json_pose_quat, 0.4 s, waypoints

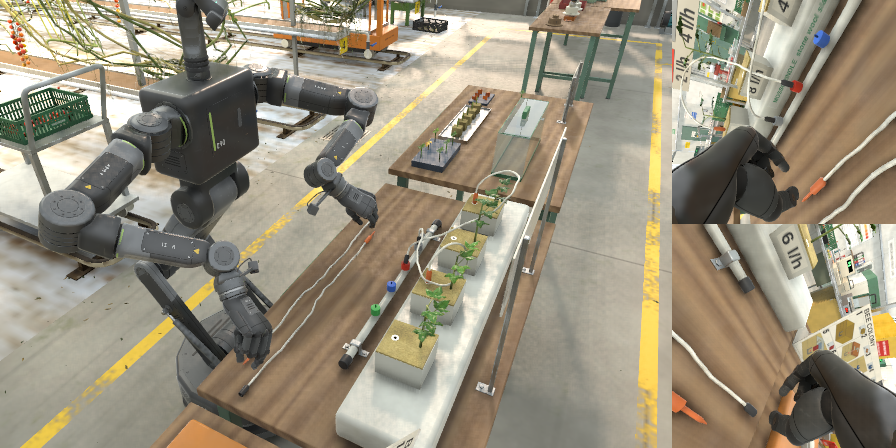R 436 -460 82, -1 -45 -89, 100 -2 0, 11, tips 15 28 124, 15 65 125, 6 44 74, -10 40 66, -21 39 60. L 438 123 83, 1 46 -89, -100 1 0, 10, tips 15 -29 124, 15 -65 125, 6 -44 74, -10 -40 66, -21 -39 60. Base. Camera 953 -1012 917, -40 73 -56, 88 47 -1
{"right": {"position": [0.436, -0.460, 0.082], "rotation": [0.163, 0.695, 0.680, -0.168], "gripper": 0.011, "thumb": [0.015, 0.028, 0.124], "index": [0.015, 0.065, 0.125], "middle": [0.006, 0.044, 0.074], "ring": [-0.010, 0.040, 0.066], "little": [-0.021, 0.039, 0.060]}, "left": {"position": [0.438, 0.123, 0.083], "rotation": [0.170, -0.684, 0.690, 0.167], "gripper": 0.010, "thumb": [0.015, -0.029, 0.124], "index": [0.015, -0.065, 0.125], "middle": [0.006, -0.044, 0.074], "ring": [-0.010, -0.040, 0.066], "little": [-0.021, -0.039, 0.060]}, "base": [0.000, 0.000, 0.000]}

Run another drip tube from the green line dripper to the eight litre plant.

{"right": {"position": [0.435, -0.461, 0.063], "rotation": [0.214, 0.679, 0.669, -0.216], "gripper": 0.010, "thumb": [0.015, 0.029, 0.124], "index": [0.014, 0.065, 0.125], "ring": [-0.010, 0.040, 0.067], "little": [-0.021, 0.039, 0.059]}, "left": {"position": [0.437, 0.124, 0.064], "rotation": [0.219, -0.670, 0.676, 0.215], "thumb": [0.015, -0.029, 0.123], "little": [-0.021, -0.039, 0.059]}}
